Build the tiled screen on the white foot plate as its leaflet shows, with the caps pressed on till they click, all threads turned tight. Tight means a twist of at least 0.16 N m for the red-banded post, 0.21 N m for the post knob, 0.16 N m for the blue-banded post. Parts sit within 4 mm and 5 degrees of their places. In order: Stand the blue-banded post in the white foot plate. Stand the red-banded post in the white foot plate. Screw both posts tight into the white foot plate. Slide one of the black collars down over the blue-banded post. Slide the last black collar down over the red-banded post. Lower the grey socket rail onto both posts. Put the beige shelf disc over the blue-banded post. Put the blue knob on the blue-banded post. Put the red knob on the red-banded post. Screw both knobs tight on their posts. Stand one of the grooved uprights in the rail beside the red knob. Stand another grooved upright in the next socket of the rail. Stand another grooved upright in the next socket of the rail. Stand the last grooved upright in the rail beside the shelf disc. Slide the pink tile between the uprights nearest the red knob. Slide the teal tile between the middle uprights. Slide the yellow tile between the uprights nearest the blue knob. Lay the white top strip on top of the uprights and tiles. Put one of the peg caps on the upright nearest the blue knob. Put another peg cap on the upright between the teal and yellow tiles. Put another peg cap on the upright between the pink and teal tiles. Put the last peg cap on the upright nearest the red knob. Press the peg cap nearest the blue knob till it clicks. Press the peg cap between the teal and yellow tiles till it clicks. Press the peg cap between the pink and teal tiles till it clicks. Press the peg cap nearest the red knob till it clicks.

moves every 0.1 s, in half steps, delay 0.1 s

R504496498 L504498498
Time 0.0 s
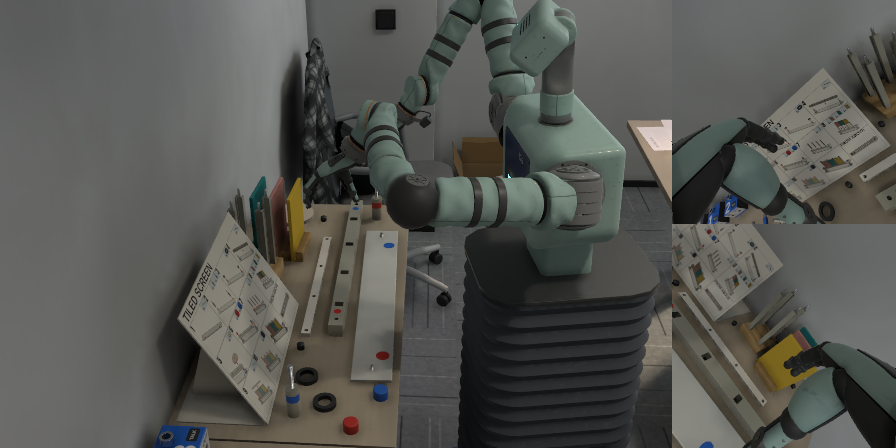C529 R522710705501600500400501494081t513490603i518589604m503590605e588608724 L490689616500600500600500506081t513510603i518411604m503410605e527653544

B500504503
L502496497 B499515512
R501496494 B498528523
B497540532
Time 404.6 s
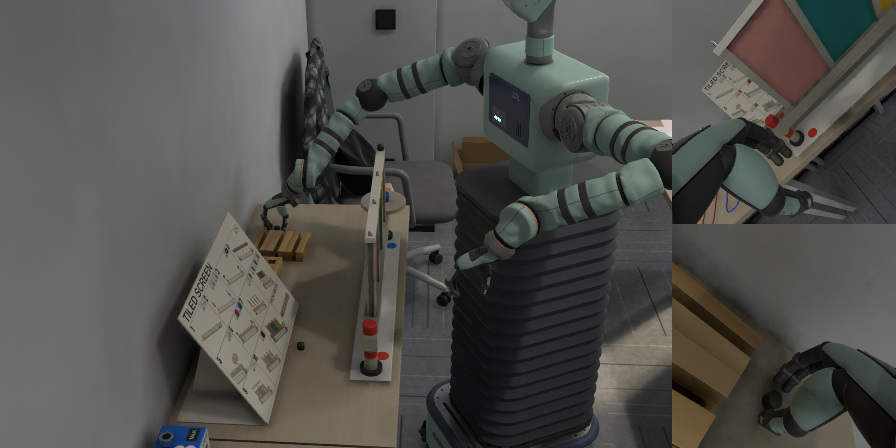C529 R446778746500600500406500535030t513518605i520561605m505561605e518690773 L560731589500600500600500495041t513487605i518434606m504434605e647654571

Rt501507500i498497501m498497501
Rt500505500i499497500
Rt500505500i500497500
Rt500506500i500497500m499497501
Ri500497500m500497501
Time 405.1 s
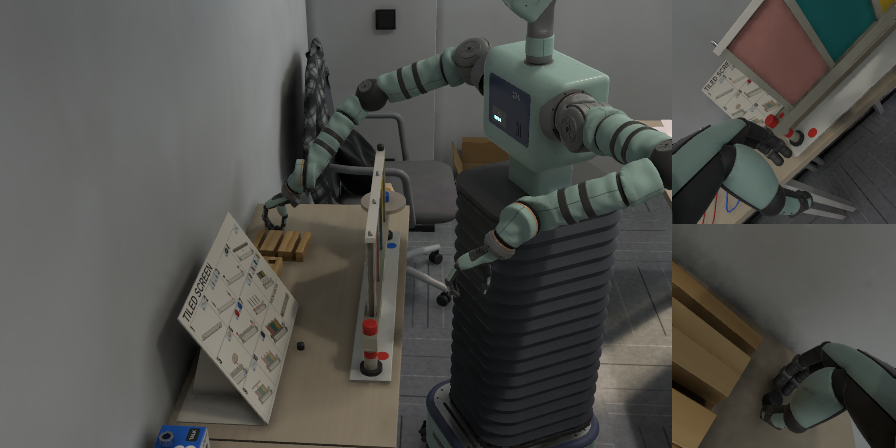C529 R446778746500600500406500535022t513523605i519558606m503558606e518690773 L560731589500600500600500495041t513487605i518434606m504434605e647654571

Rt501506499
Rt501504500i500497500m500497500
Rt501505499m500496499
Rt500507499m500496500
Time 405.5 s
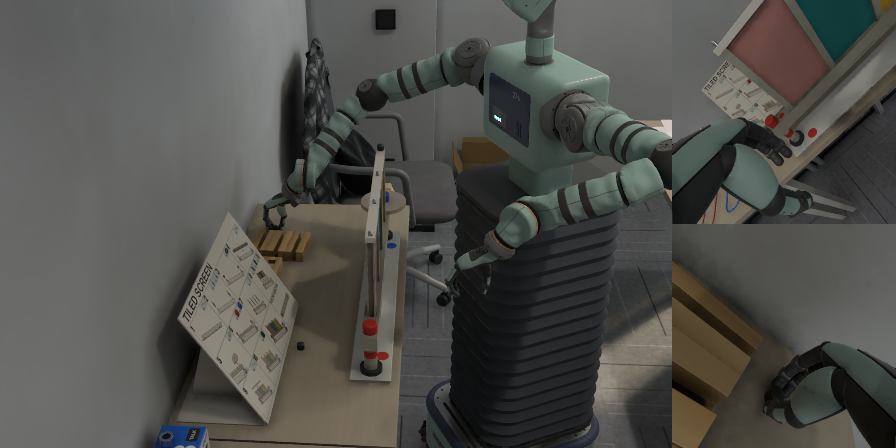C529 R446778746500600500406500535014t514529605i519556606m503555607e518690773 L560731589500600500600500495041t513487605i518434606m504434605e647654571

Rt500508498i499497500m500496499
Rt500509498
Rt499508498i499497500m500495499
R502494501
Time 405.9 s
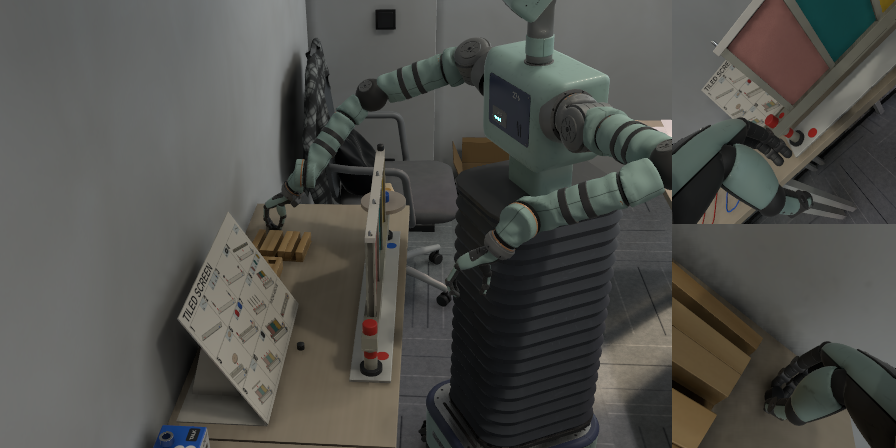C529 R446778746500600500406500535011t514531605i519556607m503553607e518690773 L560731589500600500600500495041t513487605i518434606m504434605e647654571

R502474501t498505498
R504450498
R507432481497498498500e490452520
R511424460495494497500
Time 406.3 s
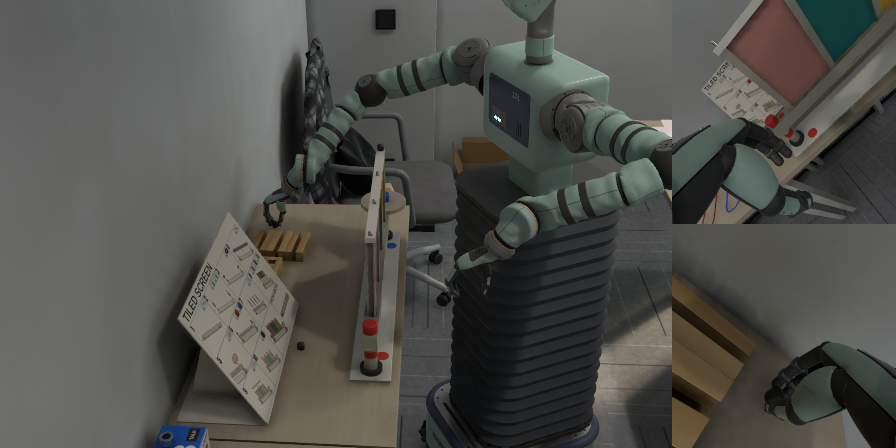C529 R446772746500600500406500535011t512530605i518556607m503553608e517686776 L560731589500600500600500495041t513487605i518434606m504434605e647654571

R518432433493490496500
R522444415491488495500
R525448410491486495500
R530446410491486495500e489472477
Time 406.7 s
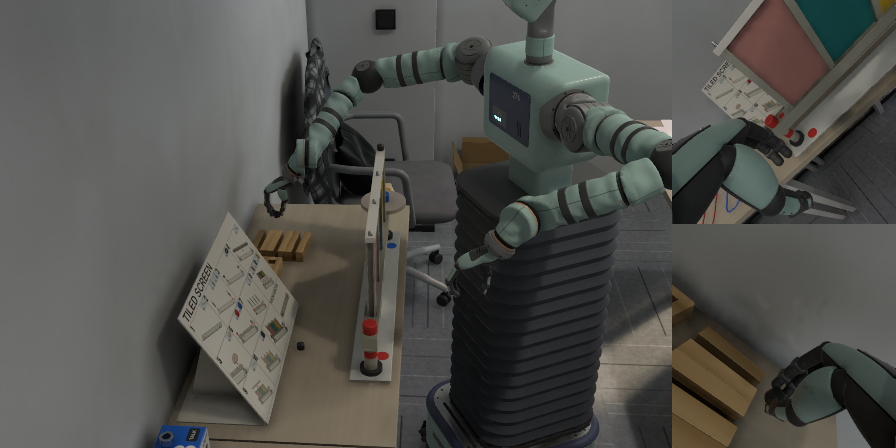C529 R449758732503600495404504528011t512530605i518556607m503553608e515678776 L560731589500600500600500495041t513487605i518434606m504434605e647654571

R535444413491484495500e489468477
R537442417491482495500
R541438422494482494500
R544436424496482495500
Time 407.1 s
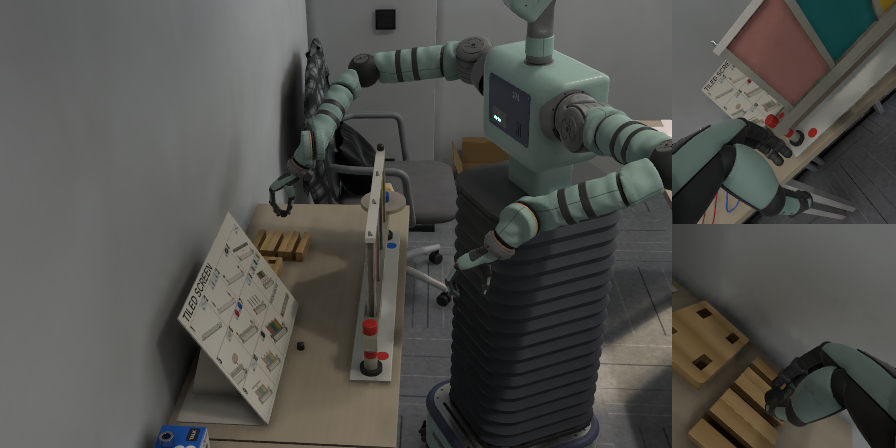C529 R456746712507599490402509516011t512530605i518556607m503553608e513671772 L560731589500600500600500495041t513487605i518434606m504434605e647654571

R547436428495480497500
R552434431495478497500
R556432436497478498500
R558432440497478501500
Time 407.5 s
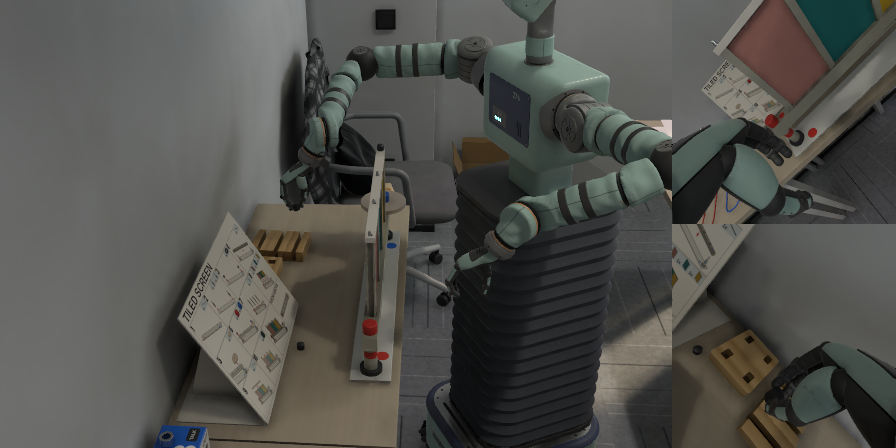C529 R466734697511599488401511502011t512530605i518556607m503553608e511665768 L560731589500600500600500495041t513487605i518434606m504434605e647654571

R562430444497476501500
R566430449500474500500e499460483
R568428455501472503500e501452479
R572428460501472503500e502458485
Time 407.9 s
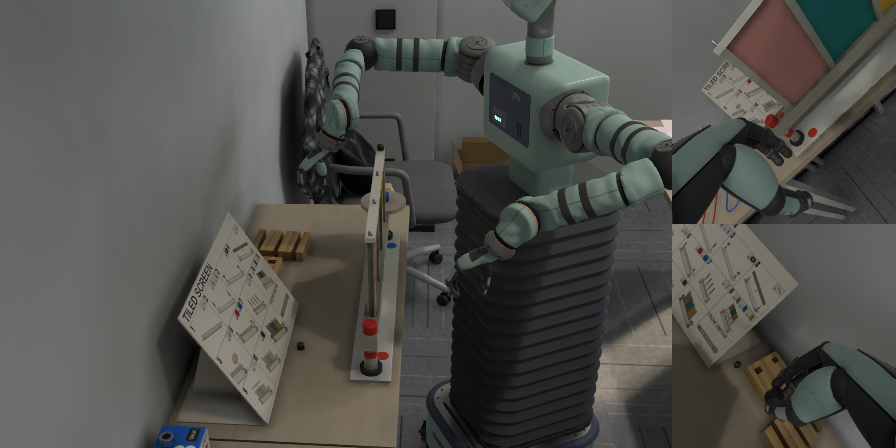C529 R481717682512599490402510482011t512530605i518556607m503553608e511656764 L560731589500600500600500495041t513487605i518434606m504434605e647654572

R576428465502472504500e503458483
R579432471503470507500
R582428478504468509500
R583432483504468509500
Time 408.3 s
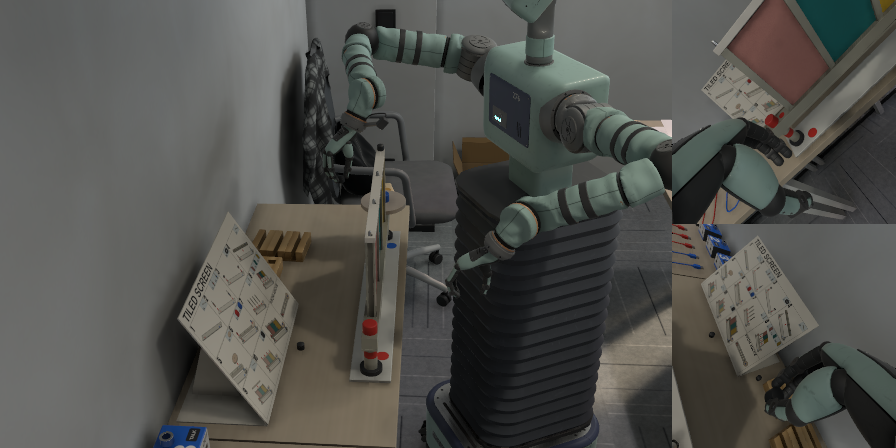C529 R497702673510599494408506460011t512530605i518556607m503553608e512646760 L560731589500600500600500495041t513487605i518434606m504434605e647654571

R579440490505468510500
R571454495505470510500
R548490499503480507500
R522522502502492504500
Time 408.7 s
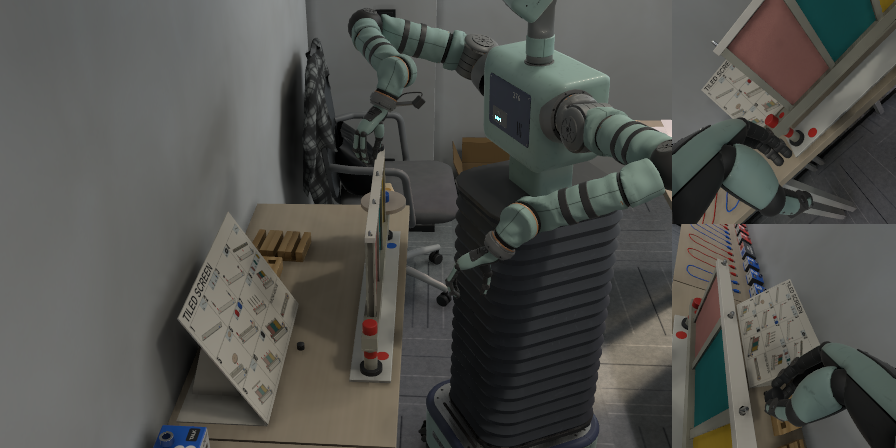C529 R515689670502600499420501440011t512530605i518556607m503553608e514637758 L560731589500600500600500495041t513487605i518434606m504434605e647654571

R508520502
R502506504500498500500
hold
hold
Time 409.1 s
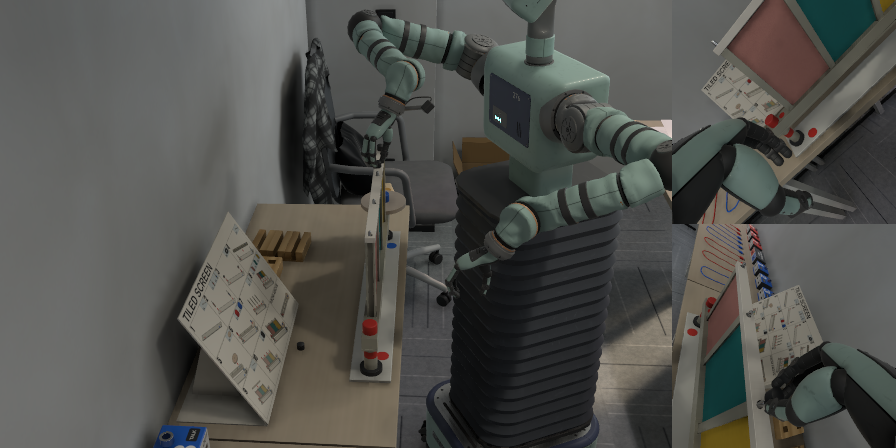C529 R517693670500600500423500436011t512530605i518556607m503553608e514639757 L560731589500600500600500495041t513487605i518434606m504434605e647654571

hold
hold
R501504503
R501512503
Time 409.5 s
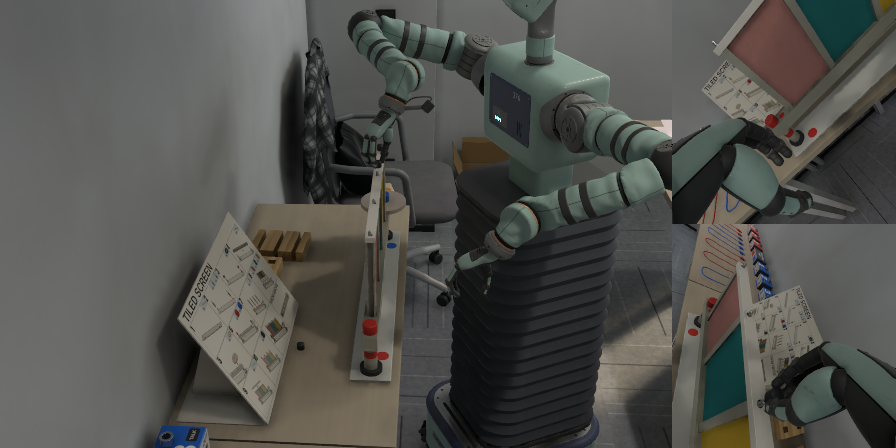C529 R518693671500600500423500436011t512530605i518556607m503553608e514639757 L560731589500600500600500495041t513487605i518434606m504434605e647654571

R500514504
R500514504
R501514503
R501512503
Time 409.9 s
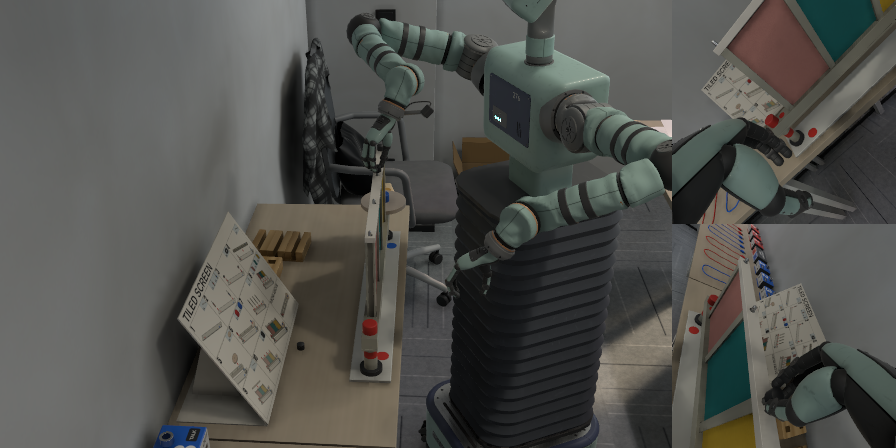C529 R517696671500600500423500436011t512530605i518556607m503553608e513641757 L560731589500600500600500495041t513487605i518434606m504434605e647654571

hold
R503500502
hold
hold
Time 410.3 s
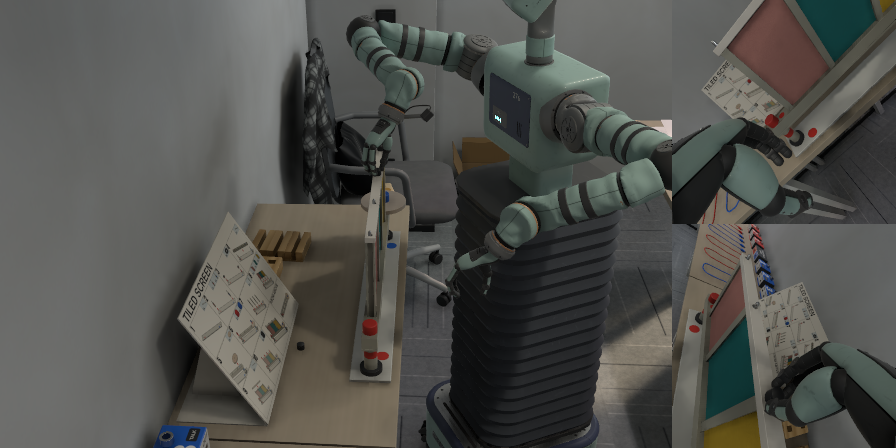C529 R517698671500600500423500436011t512530605i518555607m503552608e513642756 L560731589500600500600500495041t513487605i518434606m504434605e647654571

Rt499501500i500498500m500497499
Ri500499500m500499500
Rt500499500i500501500m500501500
Ri500502500m500502500
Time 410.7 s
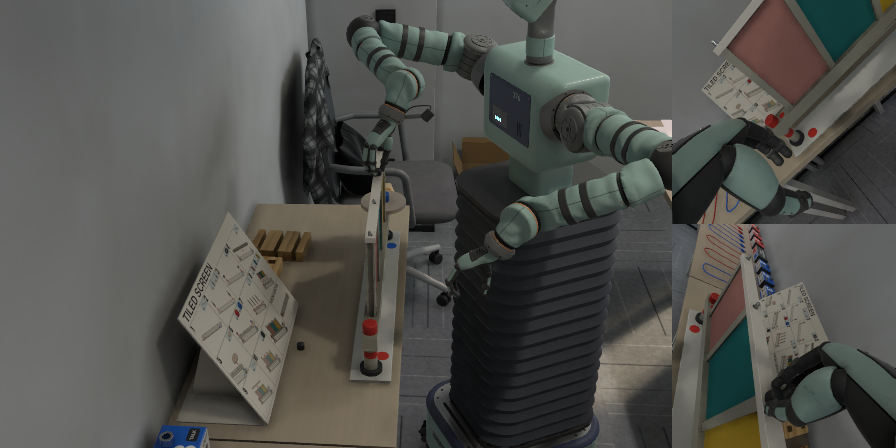C529 R517698670500600500423500436012t512529605i518555607m502552608e513642756 L560731589500600500600500495041t513487605i518434606m504434605e647654571

Rt500499500i499503500m500502500
Rt500498500i499503500m500503500
Rt500495499i500505499m500505499
Rt501490499i501507498m501509498
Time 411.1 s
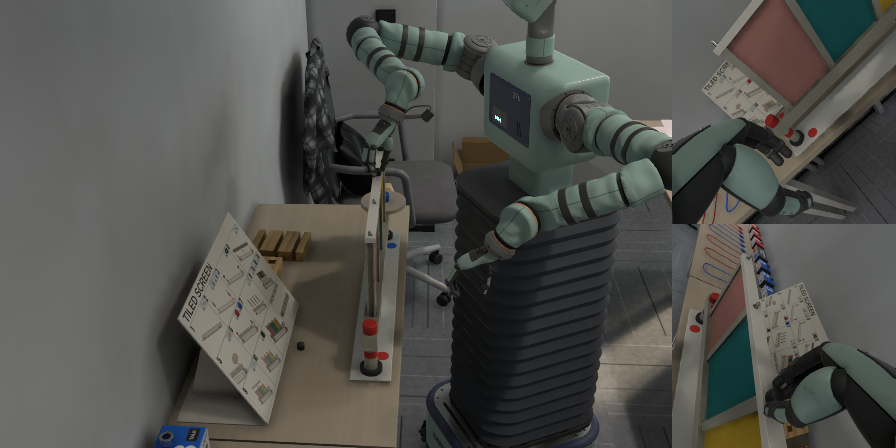C529 R517698671500600500423500436016t512528605i518558607m502555608e513642756 L560731589500600500600500495041t513487605i518434606m504434605e647654571

Rt501489500i502505499m502507498
Ri502502499
Rt500496500m502501499
hold
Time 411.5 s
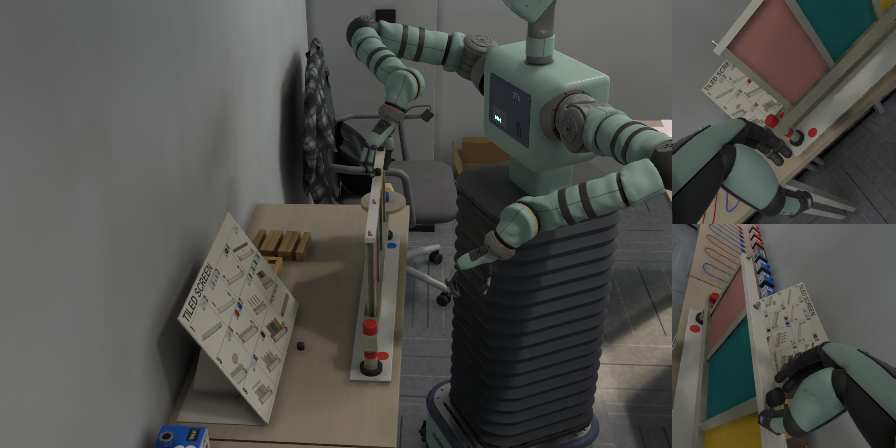C529 R517698670500600500423500436033t513517605i519564606m504563606e513642756 L560731589500600500600500495041t513487605i518434606m504434605e647654571

R501494503
R501474503
R498456508500502500500
R483464524500506500500
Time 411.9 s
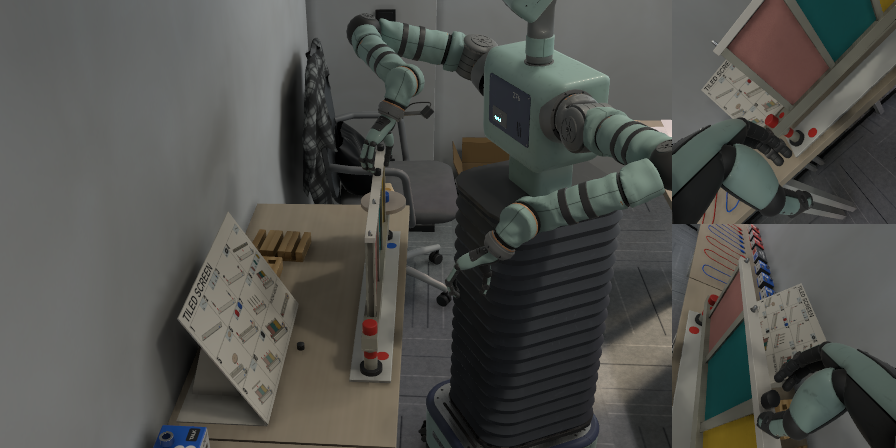C529 R517695671500600500423500436035t513516604i520563605m505563605e513641756 L560731589500600500600500495041t513487605i518434606m504434605e647654571

R467484543498512499500
R449506560497518501500
R437524572499520502500
R435530575502520501500
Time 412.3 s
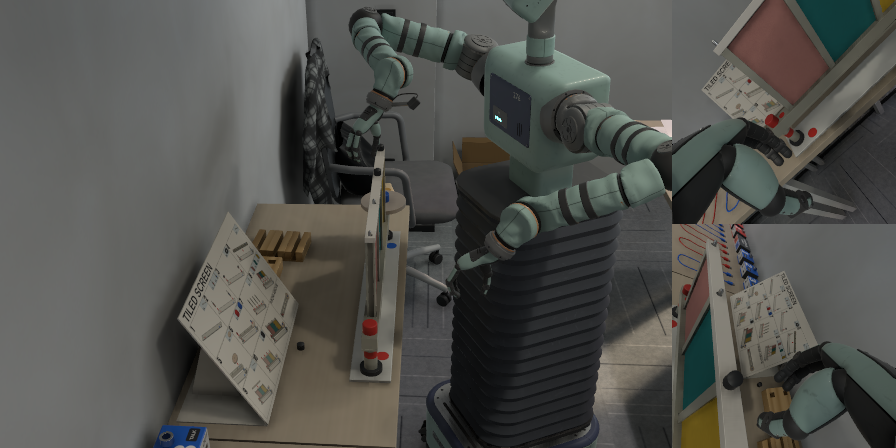C529 R508694681500600499417500445035t513516604i520563605m505563605e514639766 L560731589500600500600500495041t513487605i518434606m504434605e647654571

R436530573500522500500
R437528572500522500500
R436528573502520501500
R436528573502520501500
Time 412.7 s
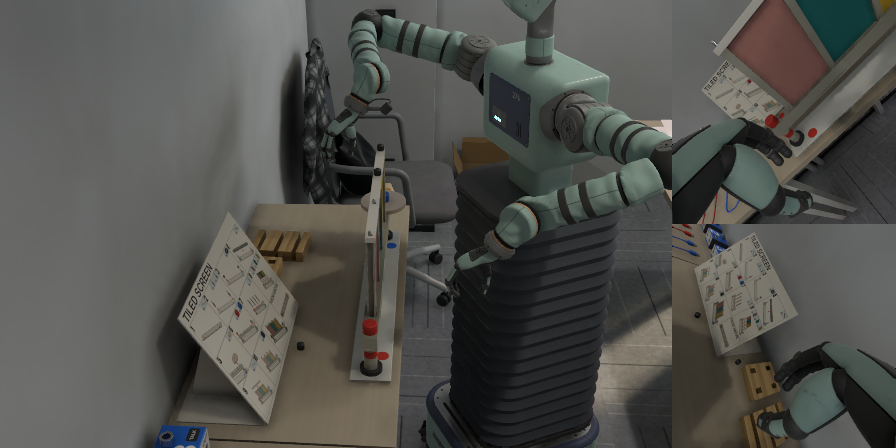C529 R493701697500600499409500459035t513516604i520563605m505563605e516644779 L560731589500600500600500495041t513487605i518434606m504434605e647654571

R436528573500522500500
R436530573500522500500
R436530573499522502500
R436528573501522503500
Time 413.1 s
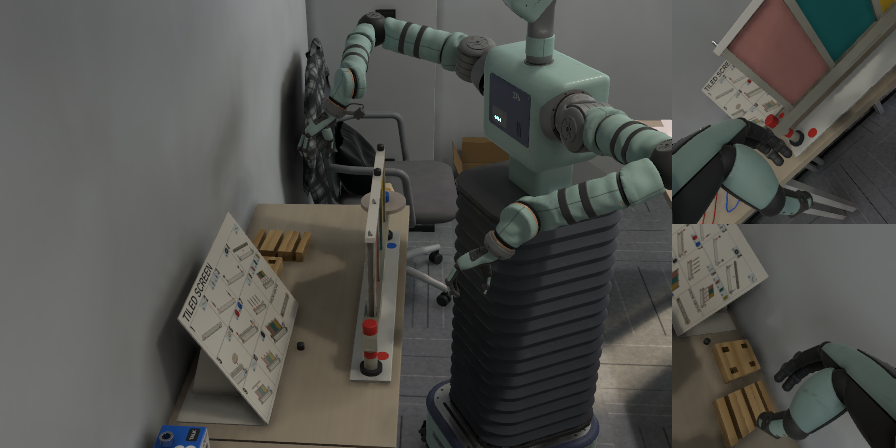C529 R478708713501600499403501474035t513516604i520563605m505563605e520649789 L560731589500600500600500495041t513487605i518434606m504434605e647654571

R436528573502520501500
R438528570500520500500
R443526566499520502500
R456520553501516503500
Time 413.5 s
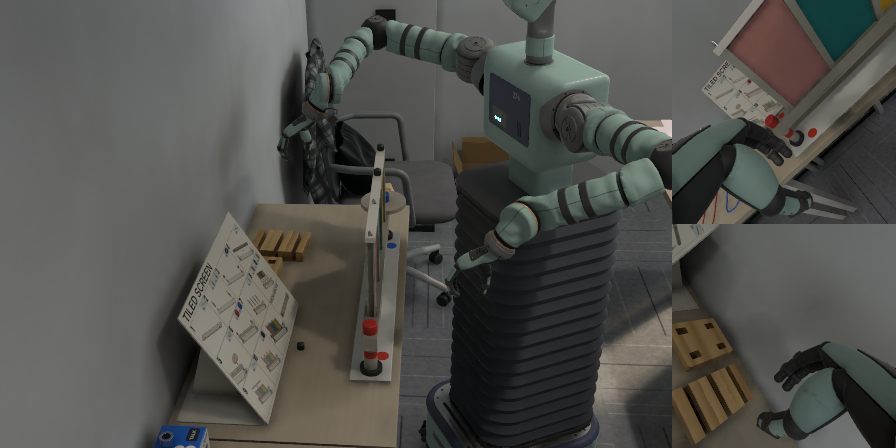C529 R464715728501600499400501490035t513516604i520563605m505563605e522653794 L560731589500600500600500495041t513487605i518434606m504434605e647654571

R468512537502510501500
R483504520500506500500
hold
hold
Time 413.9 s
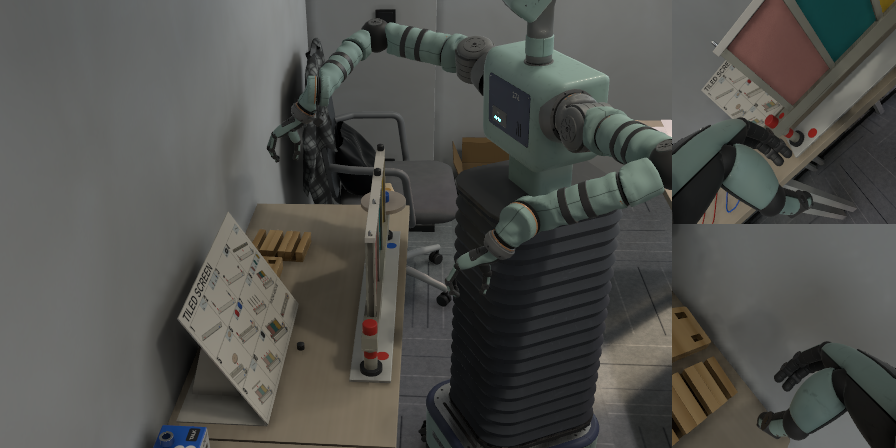C529 R458718735501600500400501497035t513516604i520563605m505563605e523655796 L560731589500600500600500495041t513487605i518434606m504434605e647654571

hold
hold
B503505500
B507515500
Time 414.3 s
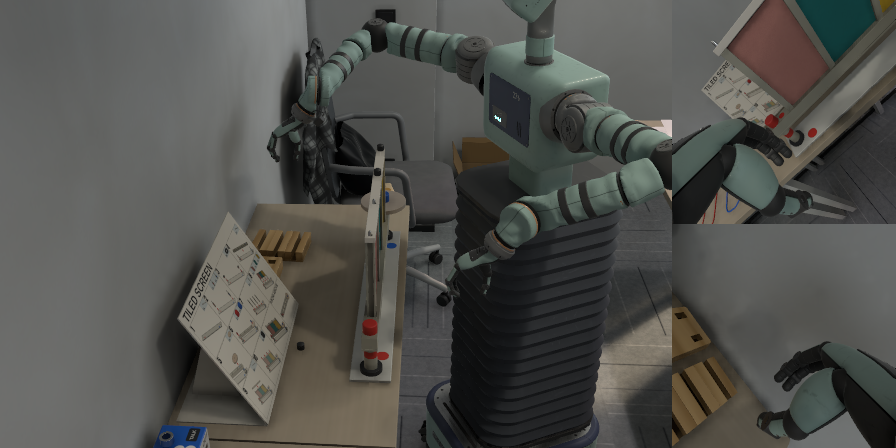C529 R458718735500600499400500497035t513516604i520563605m505563605e523655796 L560731589500600500600500495041t513487605i518434606m504434605e647654571

B512526500
B517535500
B521543500
B524550500
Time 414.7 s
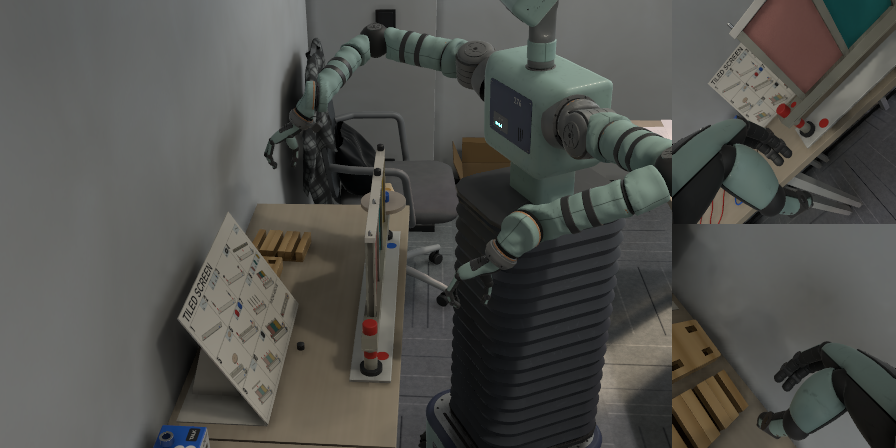C529 R456718722500600499400500497035t513516604i520563605m505563605e521655784 L559731575500600500600500495041t513487605i518434606m504434605e646654560

B526555500
B527557500
B527557500
B526555500
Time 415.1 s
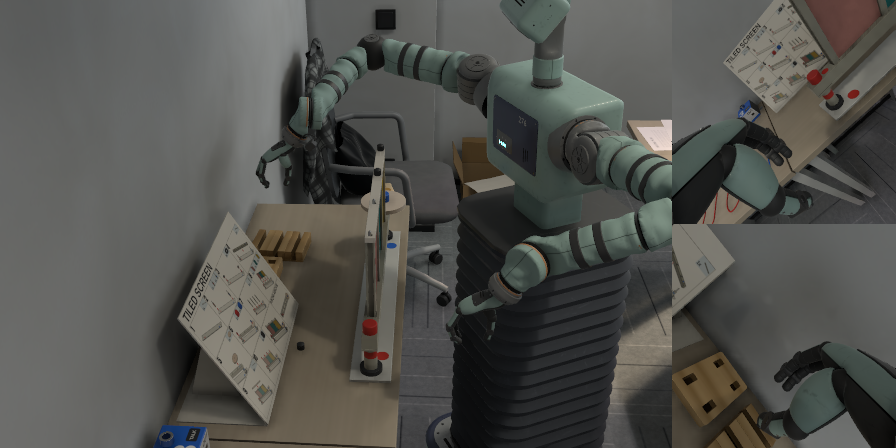C529 R453718693500600500400500497035t513516604i520563605m505563605e519655758 L556731547500600500600500495041t513487605i518434606m504434605e643654534

B524552500
B522546500
B519539500
B514530500
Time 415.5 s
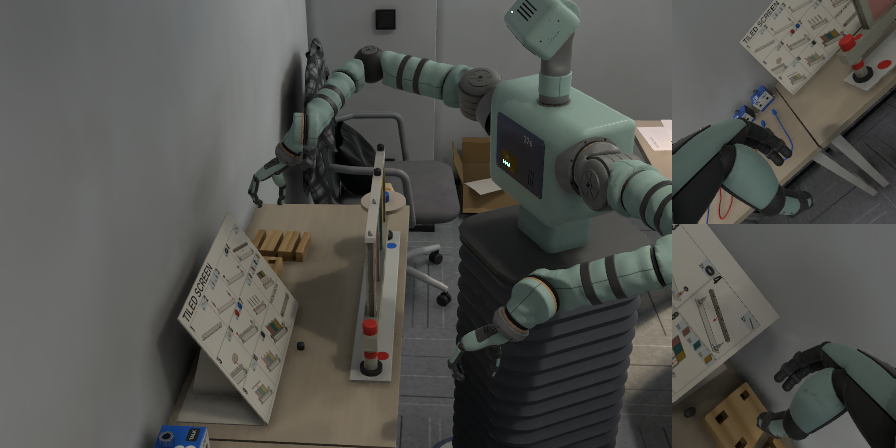C529 R451718668500600500400500497035t513516604i520563605m505563605e516655732 L553731522500600501600500495041t513487605i518434606m504434605e641654508

B509520500
B505510500
hold
hold
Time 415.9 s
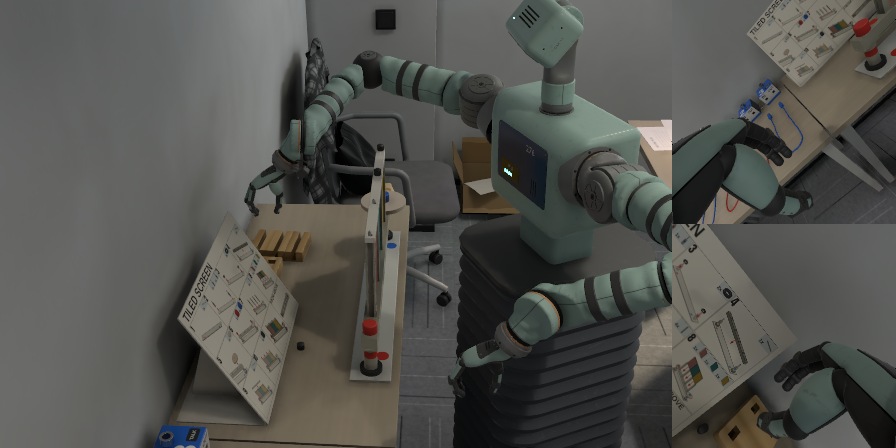C529 R450718660500600500400500497035t513516604i520563605m505563605e515655722 L552731514500600501600500495041t513487605i518434606m504434605e639654498

hold
hold
hold
hold
